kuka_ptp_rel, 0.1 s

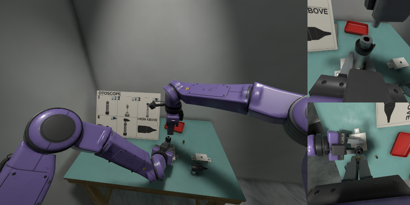R joints 132 18 50 84 107 90 -65, 535 -90 200, 0 0 -100, 100 -9 0, 11. L joints 120 -2 44 108 -142 -60 149, 542 -87 78, 81 -38 -45, -43 -91 0, 30. Torso joints 679. Camera 139 -1 616, 84 -2 -54, -2 -100 0

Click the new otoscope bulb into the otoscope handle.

R: PTP_REL {A1 -0.28, A2 -0.09, A3 0.02, A4 0.07, A5 -0.08, A6 -0.31, A7 0.31}
R: GRIP(0.0)
L: PTP_REL {A1 0.00, A2 0.05, A3 -0.01, A4 0.03, A5 -0.05, A6 0.01, A7 0.02}
L: GRIP(20.0)
